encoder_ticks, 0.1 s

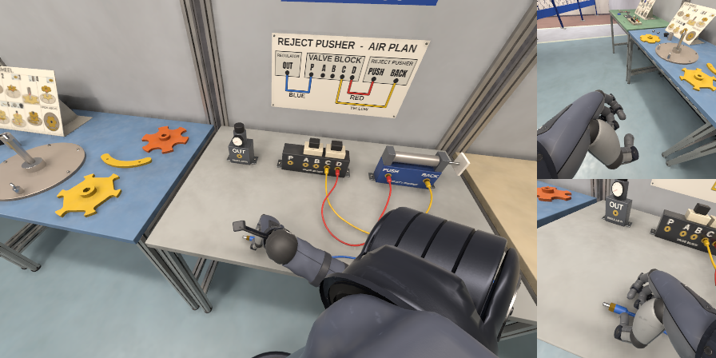R joints -20 22 -10 131 -15 -75 85, 404 -264 17, 34 25 -91, 58 -81 0, 14, tips 17 26 106, 17 68 107, 6 43 74, -10 40 66, -21 39 60. L joints -23 58 38 130 62 -71 67, 437 384 238, 28 -52 -81, -82 -57 8, 14, tips 17 -26 107, 17 -68 108, 7 -43 74, -10 -40 66, -21 -39 60. Torso joints 782. Base. Head -42 45. Camera 110 -54 635, 52 -47 -71, -67 -74 0
1816,2298,1932,3533,1880,1197,3020,14,17,26,106,17,68,107,6,43,74,-10,40,66,-21,39,60,1783,2703,2479,3533,2755,1236,2816,14,17,-26,107,17,-68,108,7,-43,74,-10,-40,66,-21,-39,60,782,0,0,2048,1568,2563

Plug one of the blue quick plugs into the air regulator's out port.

1824,2280,1920,3508,1857,1208,3029,14,17,26,107,17,68,107,6,43,74,-10,40,66,-21,39,59,1782,2703,2479,3533,2755,1236,2816,15,17,-26,107,17,-68,108,7,-43,73,-10,-40,66,-21,-39,60,782,0,0,2048,1570,2563
